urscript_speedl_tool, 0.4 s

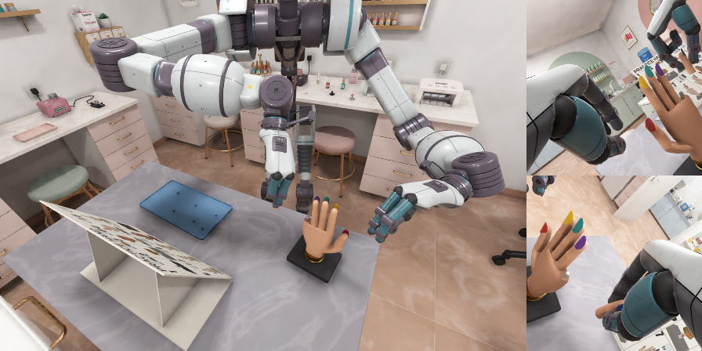R 6 435 454, -19 98 -9, 6 -8 -100, 1, tips 22 42 153, 25 73 155, 9 55 79. L 239 451 349, -61 74 -28, 67 67 31, 10, tips 22 -43 153, 30 -73 155, 6 -73 155. Base. Camera 646, -3 62 78, 100 6 0

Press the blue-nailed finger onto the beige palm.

speedl(in_tool([0.066, 0.029, -0.050, 0.15, -0.01, 0.73]), a=5) # right
rq_move(255) # right
set_thumb([0.000, 0.000, 0.000]) # right
set_index([0.000, 0.000, 0.000]) # right
set_middle([0.000, 0.000, 0.000]) # right
speedl(in_tool([0.000, 0.000, 0.000, 0.00, 0.00, 0.00]), a=5) # left
rq_move(234) # left
set_thumb([0.000, 0.000, 0.000]) # left
set_index([0.000, 0.000, 0.000]) # left
set_middle([0.000, 0.000, 0.000]) # left
set_base([0.000, 0.000, 0.000])
